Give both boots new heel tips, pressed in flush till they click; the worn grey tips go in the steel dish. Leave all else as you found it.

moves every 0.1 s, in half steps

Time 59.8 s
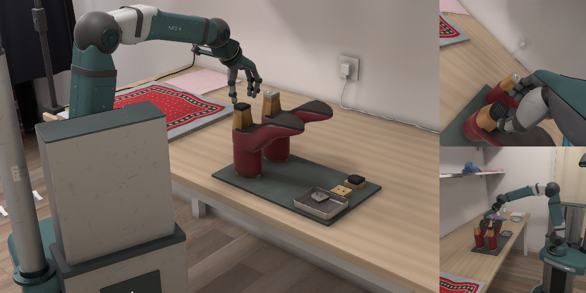C525 R512649652500600500571500571052t515513624i521580625m504580625e433580567

R563470541499500498500
R577492551499500498500
R580506551499500498500
R579510550498500497500
R569510542
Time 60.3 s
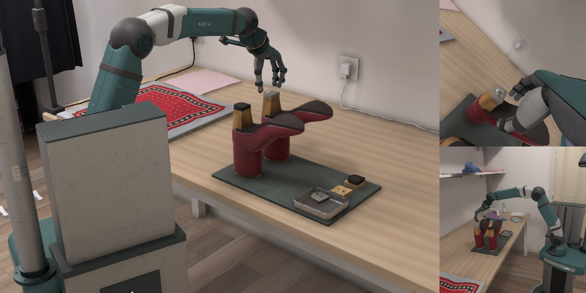C525 R532647665501600497570501571052t515513624i521580625m504580625e448587581

R552508532500500497500
R534504520
hold
hold
hold
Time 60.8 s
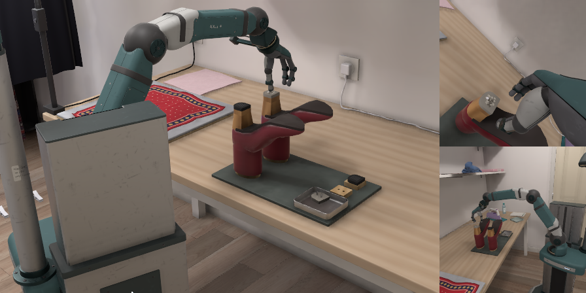C525 R538648668502600498570500571052t515513624i521580625m504580625e455592586

R500500500
R493504507
R479512519503498500500
R472522527504498502500
R477528523
